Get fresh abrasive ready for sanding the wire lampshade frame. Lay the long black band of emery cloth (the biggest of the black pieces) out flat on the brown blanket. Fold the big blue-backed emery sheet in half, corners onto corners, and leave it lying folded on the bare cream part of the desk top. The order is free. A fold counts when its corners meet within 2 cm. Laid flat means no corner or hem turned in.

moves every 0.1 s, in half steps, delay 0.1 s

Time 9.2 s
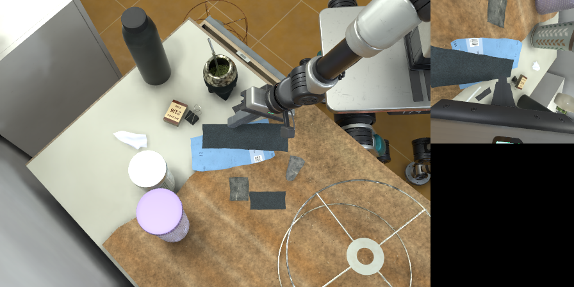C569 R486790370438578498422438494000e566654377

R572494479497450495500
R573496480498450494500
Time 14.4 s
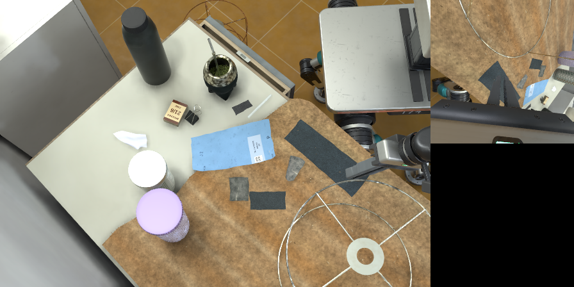C569 R552789338451587498413451495015e577647375

R378498566502494460506
R376500567502494460500
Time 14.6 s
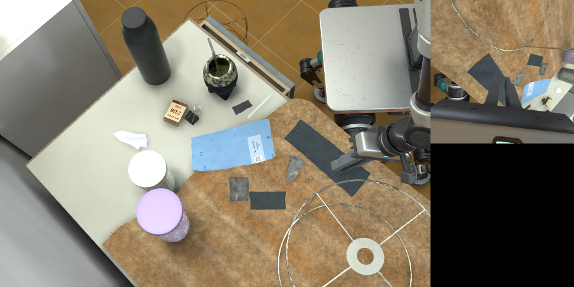C569 R545789342458591498409458494021e569645383

R375502565501494461506
R375502565501494461500
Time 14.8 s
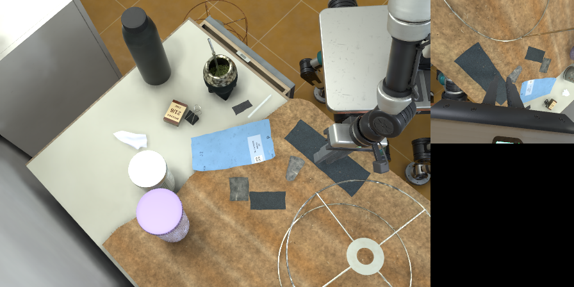C569 R536789347468595499406468492027e560644392

R375502565501494461505
R380502565501494461500
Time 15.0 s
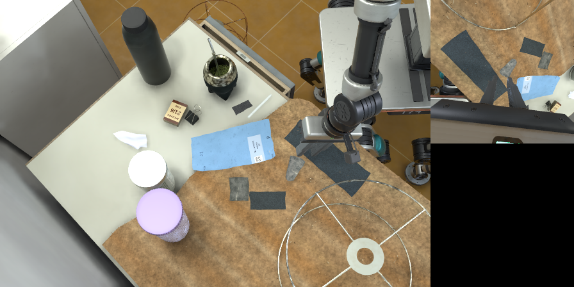C569 R524789353480598499402480491032e550648403

R388502562502494463500
R409502550501496468500
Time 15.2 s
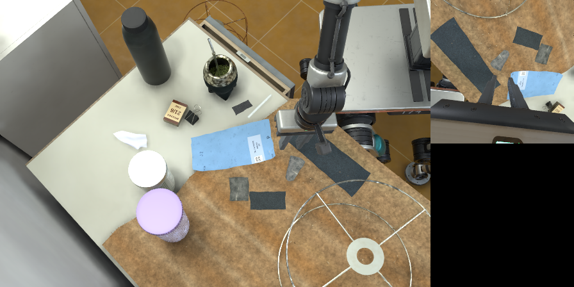C569 R514790358490600500401490489032e541654414

R433502537499496477500
R459502522
